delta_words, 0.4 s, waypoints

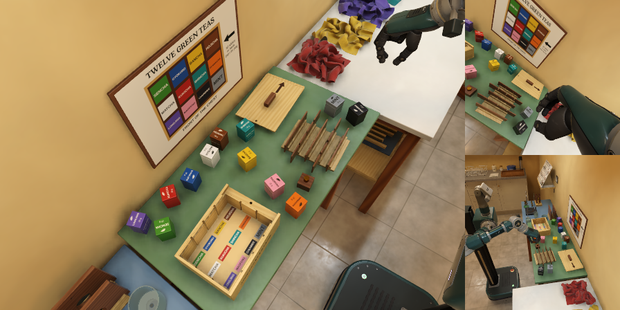R 337 561 606, 0 100 0, -82 0 57, 15, tips 15 32 125, 24 62 125, 6 61 125, -10 40 66, -21 39 59. Base. Camera 887, -8 85 53, 100 9 0

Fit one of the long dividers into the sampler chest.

R right 3 up 1 near 1 tipaway 0t500500500i500500500m500500501r500500500l500500500 B522533500
